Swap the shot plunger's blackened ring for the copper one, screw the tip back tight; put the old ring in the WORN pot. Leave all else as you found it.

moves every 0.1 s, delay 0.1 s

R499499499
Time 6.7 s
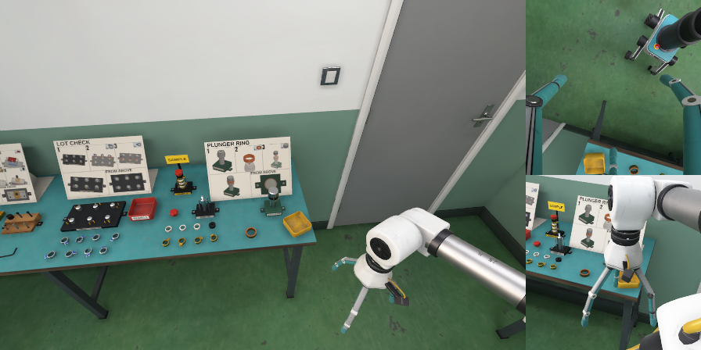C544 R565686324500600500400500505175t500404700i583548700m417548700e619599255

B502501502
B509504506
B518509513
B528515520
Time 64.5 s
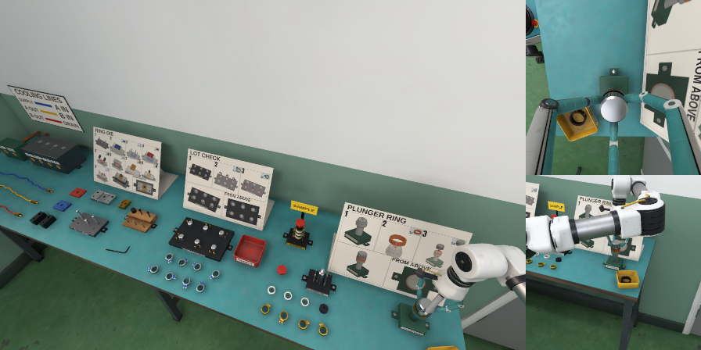C544 R629719330499600499582501558041t500474699i524513699m476515699e642644242

R499498499500580499500
R498498499500580499500
R498498498500580500500e501504499
R498498498500580500500i484493495m515488495
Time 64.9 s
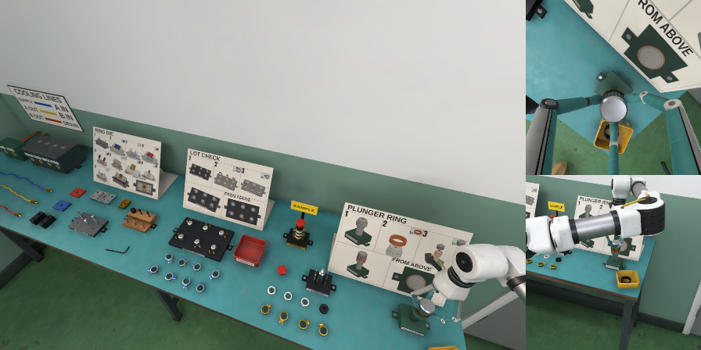C544 R629718330500600499598500478041t500474699i524513699m477514699e642643242

R499498498500581500500
R499498498500581500500
R498498498500580500500
R498498498500580500500
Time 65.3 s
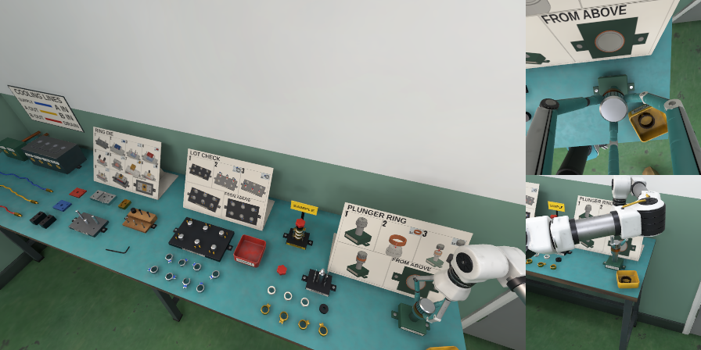C544 R629719330499600500549500413041t500473699i524513699m477514699e642644242

R498498498500580500500e500500500
R498498498500580500500
R498498498500580500500
R498497499500580500500e500500501
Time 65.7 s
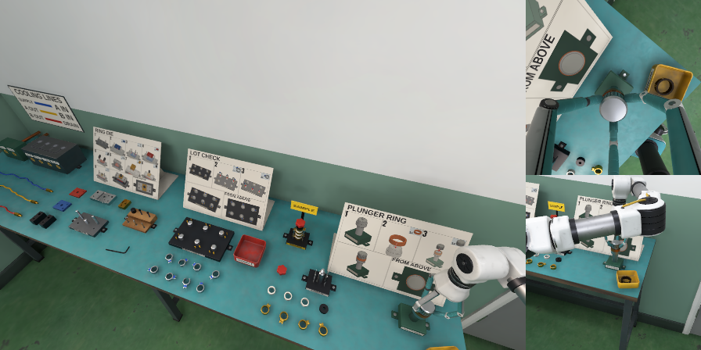C544 R629719330500600501468500405041t500473699i524513699m477514699e642643241

R498497499499580500500i484494496
R498498499499580500500
R498497499500577500500t500509498i488496497m511491497
R498497499500559500500t500503499i496498499m504497499
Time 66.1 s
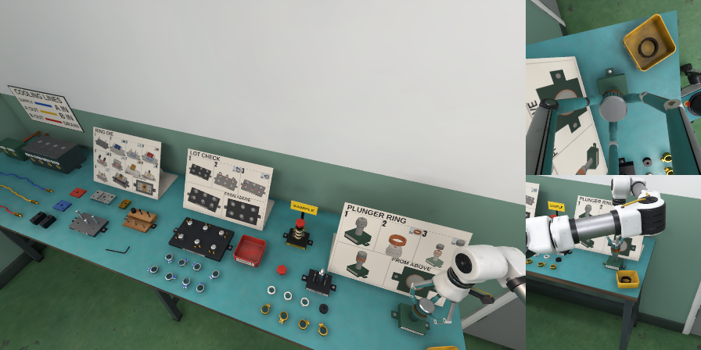C544 R628719330500600500408500460041t500473699i524513699m476513699e642643242

R498497499500533500500t500499500i501500500m500501500
R498498499500494500500t500499500i501501500m499501500
R499498499500461500500t500499500i502501500m499501500e501506500
R499498499500437500500t500498500i502501500m498501500
